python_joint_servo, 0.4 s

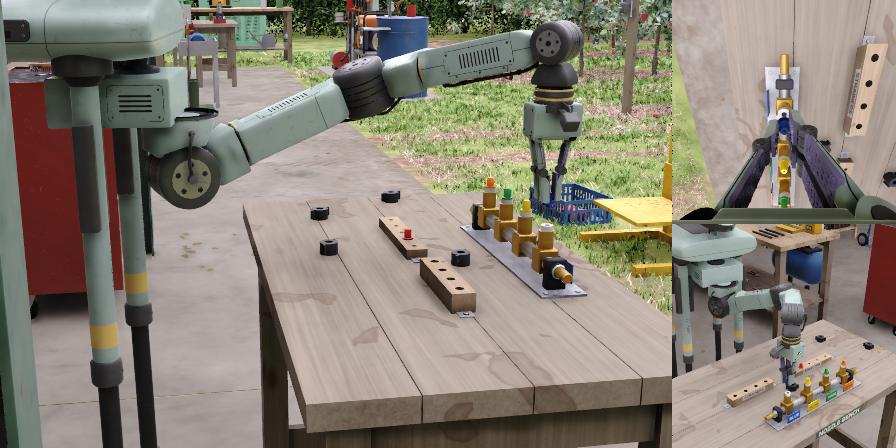R joints -24 112 89 57 72 103 46, 851 -69 165, 0 0 -100, -99 -15 0, 12. Torso joints 606. Base. Camera 473 -1619 518, 1 97 -26, 100 -1 -1
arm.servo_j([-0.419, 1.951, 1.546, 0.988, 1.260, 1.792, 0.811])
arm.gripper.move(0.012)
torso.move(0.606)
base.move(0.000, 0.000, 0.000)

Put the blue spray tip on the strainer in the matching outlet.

arm.servo_j([-0.426, 1.938, 1.550, 1.006, 1.265, 1.778, 0.805])
arm.gripper.move(0.008)
